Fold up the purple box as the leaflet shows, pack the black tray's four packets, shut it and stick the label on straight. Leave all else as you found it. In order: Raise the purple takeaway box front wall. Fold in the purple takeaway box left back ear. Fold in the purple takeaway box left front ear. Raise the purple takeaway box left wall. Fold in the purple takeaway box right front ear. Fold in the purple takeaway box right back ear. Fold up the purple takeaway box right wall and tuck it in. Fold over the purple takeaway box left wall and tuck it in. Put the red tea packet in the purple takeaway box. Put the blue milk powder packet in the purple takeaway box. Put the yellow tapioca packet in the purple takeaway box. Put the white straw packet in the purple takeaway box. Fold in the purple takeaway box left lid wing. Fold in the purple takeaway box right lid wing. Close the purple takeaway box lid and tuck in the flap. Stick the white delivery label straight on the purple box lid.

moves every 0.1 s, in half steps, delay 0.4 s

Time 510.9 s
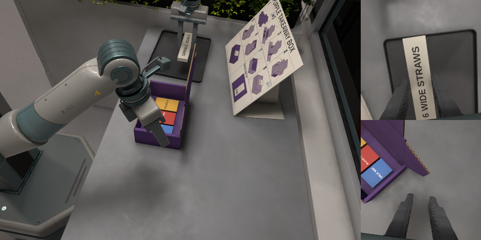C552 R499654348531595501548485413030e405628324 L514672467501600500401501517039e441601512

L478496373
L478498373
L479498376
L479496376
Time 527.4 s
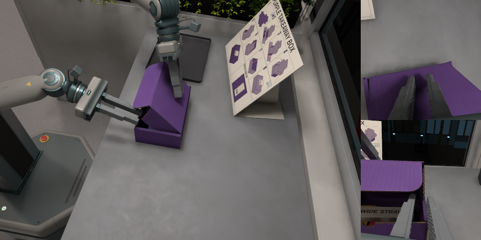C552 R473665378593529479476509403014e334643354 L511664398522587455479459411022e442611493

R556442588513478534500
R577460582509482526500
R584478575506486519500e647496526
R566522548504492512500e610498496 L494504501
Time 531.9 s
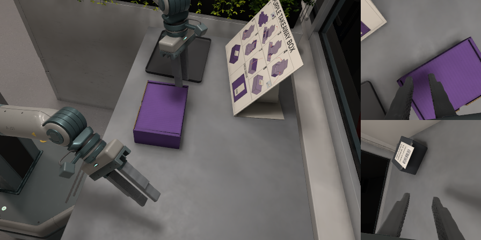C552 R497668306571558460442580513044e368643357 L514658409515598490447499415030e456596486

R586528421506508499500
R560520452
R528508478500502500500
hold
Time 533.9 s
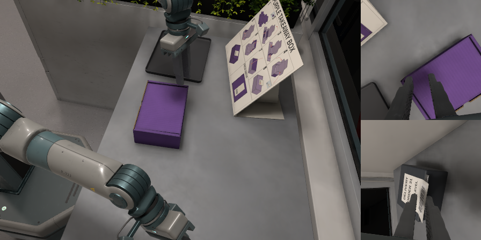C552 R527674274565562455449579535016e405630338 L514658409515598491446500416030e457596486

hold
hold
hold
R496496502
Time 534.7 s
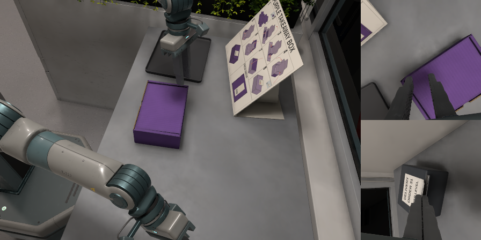C552 R528674274565562455449579535000e405630338 L514658409515598491446500416030e457596486

R469436520
R469426520
R470418518
R468420524e492502519
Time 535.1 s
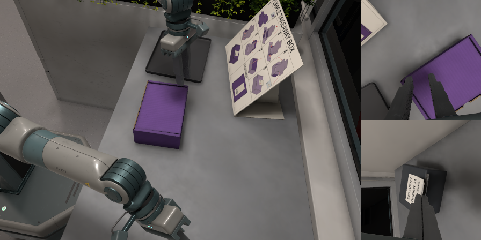C552 R524669277565562455449579535000e401633340 L514658409515598491446500416030e457596486

R467442558e483504542
R464466594e469512552
R463484620e455518540
R463490627e448522512
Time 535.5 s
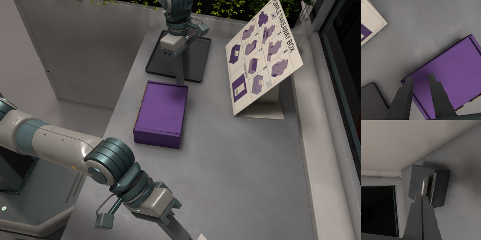C552 R518655281565562455449579535000e399634345 L514658409515598491446500416030e457596486

R466492627e451518507
R464492626e459514510
R466492627501498498500e464510509
R464494629501496498500e470508508
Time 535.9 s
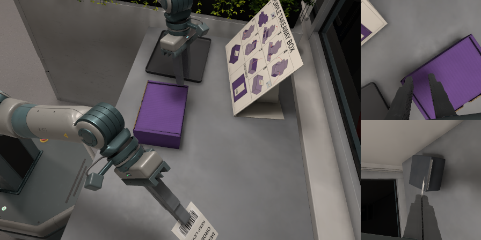C552 R512650301565562455449579535000e391637352 L514658409515598491446500416030e457596486

R467496628500492500500e475508497
R469496629500488500500e479506510
R472500629500482500500e482506505
R473502630502478501500e484504501
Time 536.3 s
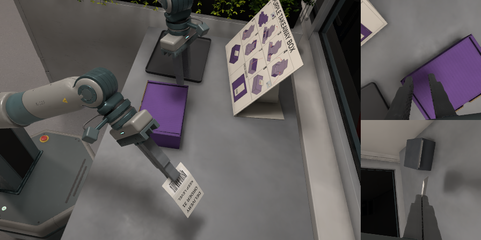C552 R506649324565561456449579534000e383640354 L514658409515598491446500416030e457596486

R476504629502474501500e483504503
R478506631502470501500e481502514
R478508631500468500500e481502521
R479506632501468498500e490502508
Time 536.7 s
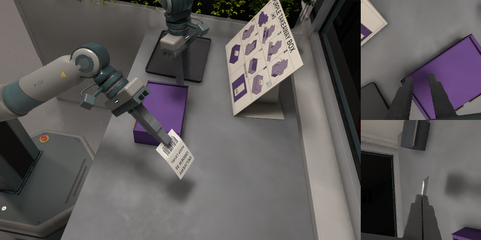C552 R502649348569561462446579529000e379641355 L514658409515598491446500416030e457596486

R478506631500466500500e495500504
R477510625502468501500e495500507
R473530598502474501500e484502506
R469552566503482499500e471506499
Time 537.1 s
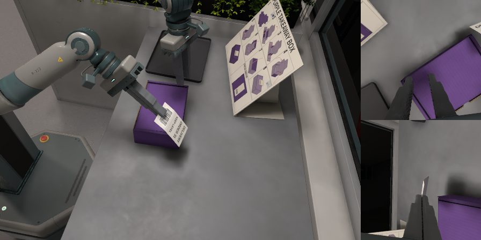C552 R498650372575561475441579518000e375641358 L514658409515598491446500416030e457596486

R467570533e462508491
R468574514e462508488
R471574504e467508487
R476566500e474506489
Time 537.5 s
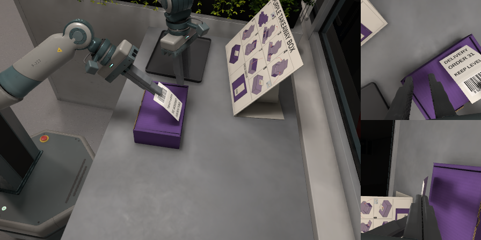C552 R494656391578562488439579509000e372642359 L514658409515598490446500416030e457596486

R484544499
R493518500500500500500
hold
R498498499
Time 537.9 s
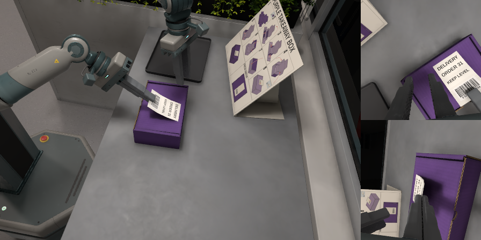C552 R489669393578562490439579508000e365643357 L514658409515598491446500416030e457596486

hold
hold
hold
hold
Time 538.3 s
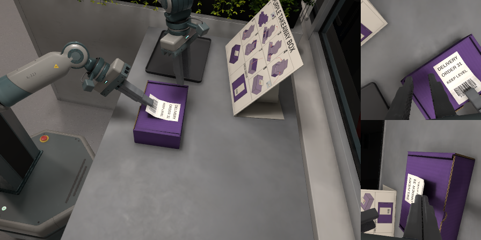C552 R488672394578562490439579508000e363643357 L514658409515598490446500416030e457596486

R498498496
hold
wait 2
R495498497 L489518473
R492500494500502500500 L480536448
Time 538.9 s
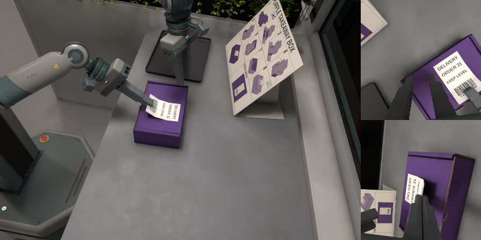C552 R488671393578562490439579508000e364643357 L514658409515598490446500416030e457596486

R492504494 L472550427
R495506497 L472552425
R497508498 L473558430
R498508499 L476562440
R498506499 L485558463
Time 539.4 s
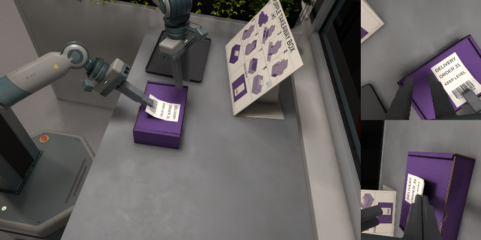C552 R488672393578562489439579509000e363644357 L512663402514599491446500416030e456599480

R498502499500500500510 L491548482
L498528496
hold
hold
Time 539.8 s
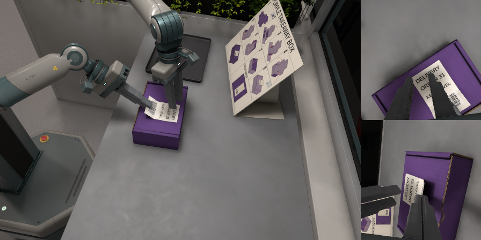C552 R488674393578562489439579509000e362644357 L508673392514599491446500416030e454604470

R494496501
R466488503
R437484510e451504497
R424510511e439504494 L497512501
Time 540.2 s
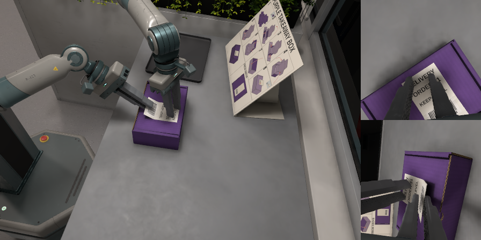C552 R487674393578562489439579509010e363644357 L507677391515598491446501416030e453605469

R437542510e446502494
R473550503e473502496
R506536499e504500498 L494512501
R517516497 L479512502
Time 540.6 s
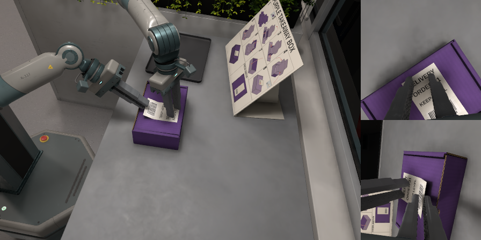C552 R481672394578562489439579509010e355644357 L507677391515599491446501416030e453605469

R510504500500500500500 L461512504
R503502499 L442512506
L434512508e481518531
L435512509
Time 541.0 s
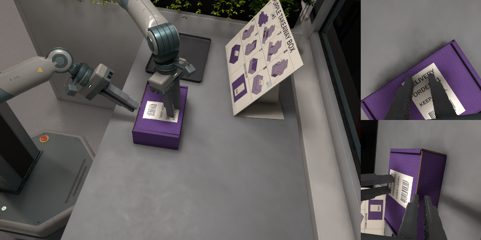C552 R477680395578562489439579509010e353644356 L507677391516598491446501416030e453606469

L435512509
L434512510
R498500496500500500540 L437504510
R470486491500500500540 L452468513
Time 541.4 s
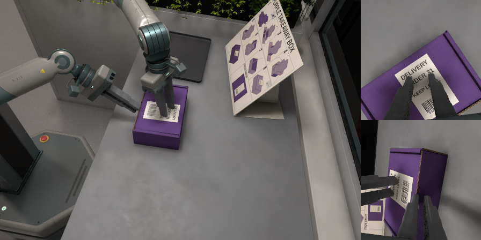C552 R477680395578561489439579509010e352644356 L498677391517598490445501416031e450608474

R438470481500500500540e449500479 L469426520501500506530
R423454464500500500517 L482400544
R428446445 L480408571
R441444430e451498444 L477428596
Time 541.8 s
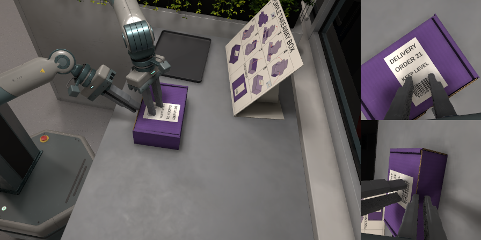C552 R476680395578561489439579509028e351644356 L490677393517598490445501416030e447611479

R450444424e458498437 L478438609
R455444420e465496434 L477444613
R458448424e466494440 L477446613
R469464447 L476446612
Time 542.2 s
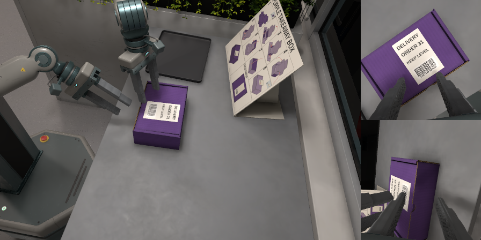C552 R464672388578562489439579509060e339644349 L486662402516598490445500416060e448606491

R484482474 L476450605
L482466572
L491484535
hold
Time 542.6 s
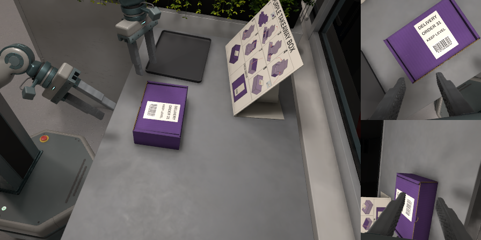C552 R456662374578562489439579508060e333643338 L483652423515598490445500416060e444599510

hold
L498498496
hold
hold
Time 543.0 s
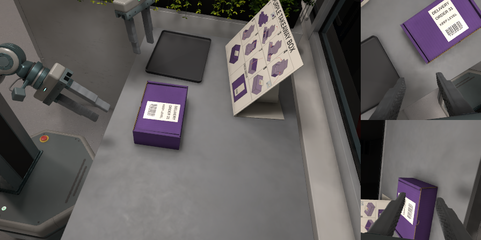C552 R455661373578561489439579508060e332643337 L480646435515598490445500416060e441595519

hold
R497500501 L497498498
hold
hold
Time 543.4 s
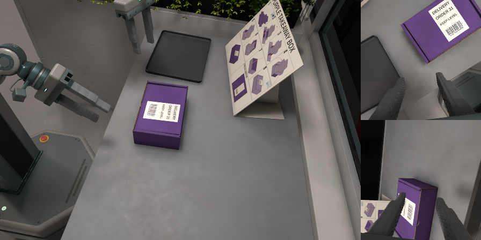C552 R455661372578561489439579508060e332643337 L480646435515598491445500416060e441595519

hold
hold
hold
hold
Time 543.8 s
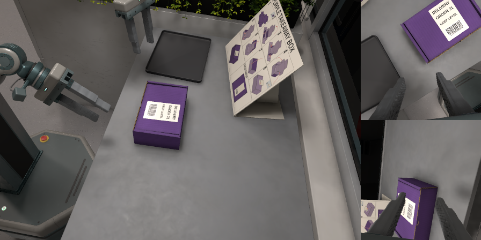C552 R455661373578561489439579508060e332643338 L480646435515598491445500416060e441595519

hold
hold
hold
hold
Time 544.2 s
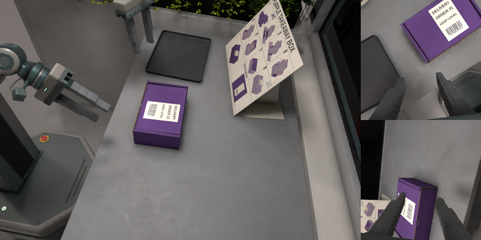C552 R455661373578561489439579508060e332643338 L480646435515598491445500416060e441595519

hold
hold
hold
hold
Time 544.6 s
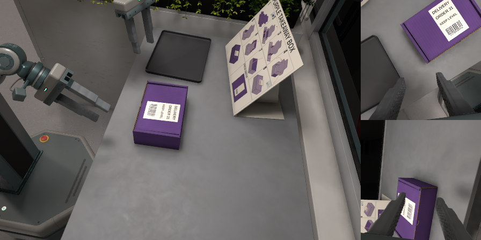C552 R455661373578561489439579508060e332643338 L480646435515598491445500416060e441595519

done
